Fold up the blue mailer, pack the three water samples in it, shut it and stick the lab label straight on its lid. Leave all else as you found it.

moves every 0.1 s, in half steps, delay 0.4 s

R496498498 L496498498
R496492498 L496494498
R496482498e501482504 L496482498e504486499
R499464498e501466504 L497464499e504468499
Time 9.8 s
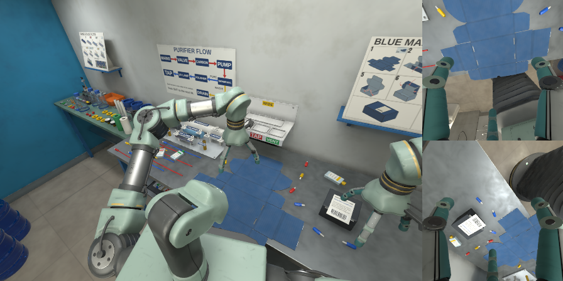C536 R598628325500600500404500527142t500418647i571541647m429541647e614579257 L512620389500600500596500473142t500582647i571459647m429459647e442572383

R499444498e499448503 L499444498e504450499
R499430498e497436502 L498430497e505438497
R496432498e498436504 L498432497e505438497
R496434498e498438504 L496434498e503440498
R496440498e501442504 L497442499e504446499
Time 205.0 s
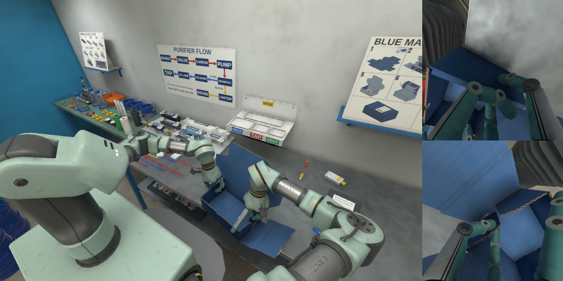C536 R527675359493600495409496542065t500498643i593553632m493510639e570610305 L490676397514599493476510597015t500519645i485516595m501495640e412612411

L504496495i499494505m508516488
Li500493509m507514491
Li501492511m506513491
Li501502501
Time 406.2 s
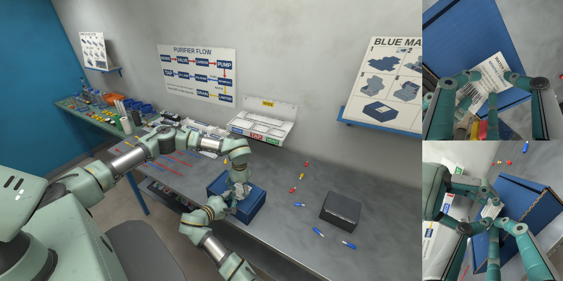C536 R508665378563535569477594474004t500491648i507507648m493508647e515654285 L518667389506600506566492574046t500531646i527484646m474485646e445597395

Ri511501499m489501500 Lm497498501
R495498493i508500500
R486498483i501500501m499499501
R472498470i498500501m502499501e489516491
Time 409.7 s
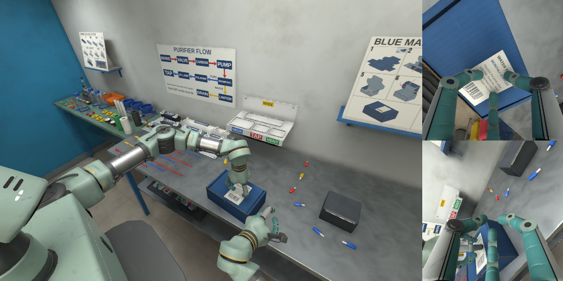C536 R539654348563535570477594474023t500481647i516509647m483510647e541639249 L517667388506600507566491575044t500531646i527489646m473487646e445596395

L511510516i503492502m495491502
R500498500 L534508542i504491502m495491502
L547508558
L555508566m496498502
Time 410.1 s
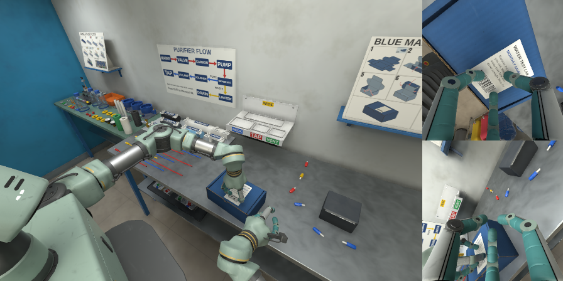C536 R539654348563534570477594474023t500481647i516509647m483510647e541640249 L512667382507600507566491574042t500531646i525489646m474487646e441597398

L556508571i503500501m497503502
L556510571m498505502
L551510567i502502501m499508501
L538512552i501503501m500510501
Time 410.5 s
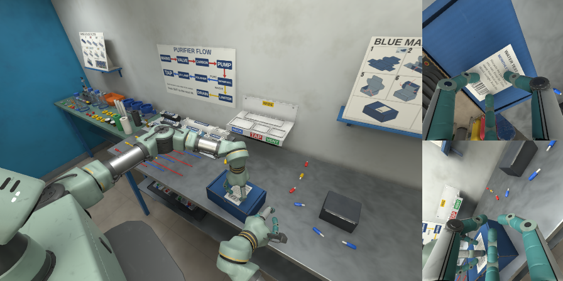C536 R539654347563534570477594474023t500481647i516509647m483510647e541639249 L516666387506600506566492574052t500531646i526479647m472476647e444596396

Li501504501m500511501
Li501505500m502508500
Li500506500m501509500
Li501507500m501509499
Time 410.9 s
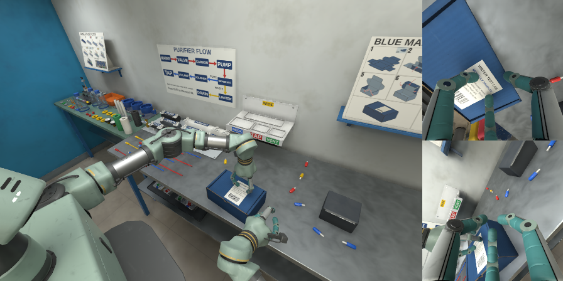C536 R539654347563534570477594474023t500481647i516509647m483510647e541639249 L525666397505600505566493574054t500531646i527478647m471475647e451597390

Li501507501m501509500
L496504508i501507501m500508500
L488466511i502507501m500506500
L475426520501500497500i502507500m500504500
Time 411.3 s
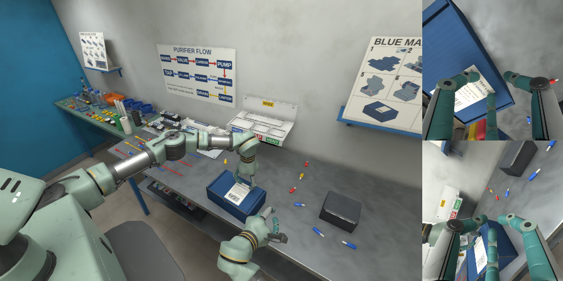C536 R539654347563534570477594474023t500481647i516509647m483510647e541639249 L527666399506600505566492574049t500531646i527481647m472481647e455597387

L440412536495500496500i501502500m500499500
L401422554491502494500i499497499m500495500
L371448567488502494500i499496500m500495500
L359466578485502493500m500496500
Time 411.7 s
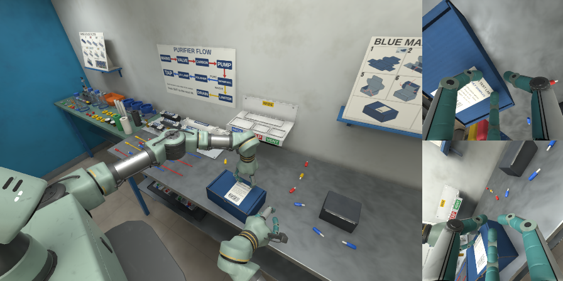C536 R539654348563535570477594474023t500481647i516509647m483510647e541639249 L527665400505600506566492574045t500531646i528487647m473490647e454597387

L356476580485500493500i500498500
L357480582484500494500
L356480580485500493500
L356480580485500493500
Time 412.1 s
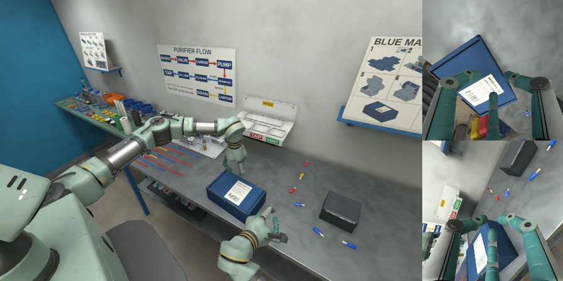C536 R539654348563534570477594474023t500481647i516509647m483510647e541640249 L513654408508600502567493574045t500531646i527486647m473486647e440589398

L356480580485500493500
L362482575485502493500
L399486555
L441492531493500497500
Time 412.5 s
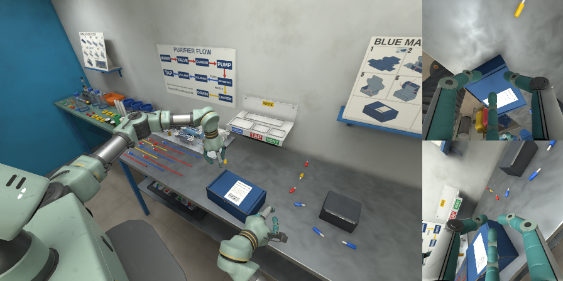C536 R539654348563535570477594474023t500481647i516509647m483510647e541639249 L491651421512599494566496575046t500531646i527485647m473485647e417588409

hold
hold
hold
hold
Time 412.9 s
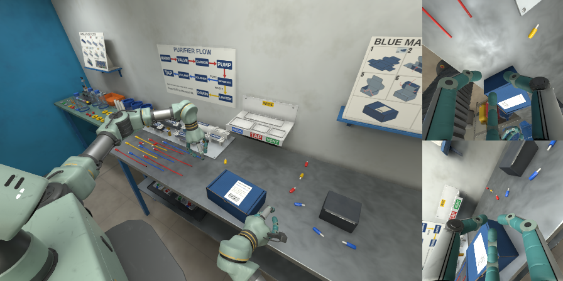C536 R539654348563534570477594474023t500481647i516509647m483510647e541639249 L472649432516598487567499574046t500531646i527484647m473485647e398588413

hold
hold
hold
L499496496
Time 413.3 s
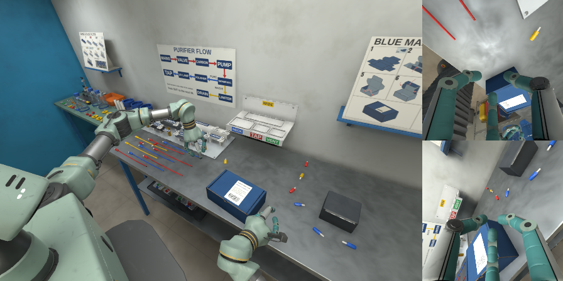C536 R539654348563535570477594474023t500481647i516509647m483510647e541639249 L471648433516598486566500575046t500531646i527484647m473485647e396588413

hold
hold
hold
hold
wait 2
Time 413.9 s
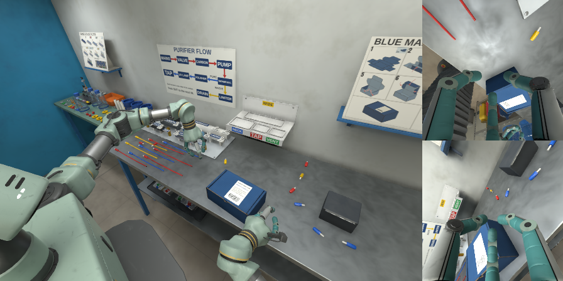C536 R539654348563535570477594474023t500481647i516509647m483510647e541639249 L470648433516598486566500575046t500531646i527484647m473485647e396588413

hold
hold
hold
hold
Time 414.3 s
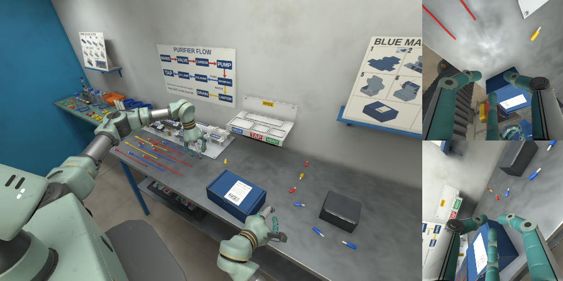C536 R539654348563535570477594474023t500481647i516509647m483510647e541639249 L470648433516598486566500575046t500531646i527484647m473485647e396588413

hold
hold
hold
hold
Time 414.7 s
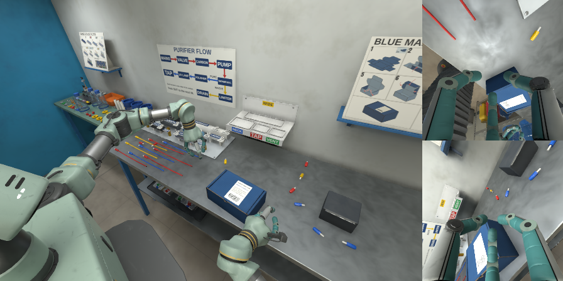C536 R539654348563535570477594474023t500481647i516509647m483510647e541639249 L470648433516598486566500575046t500531646i527484647m473485647e396588413

done
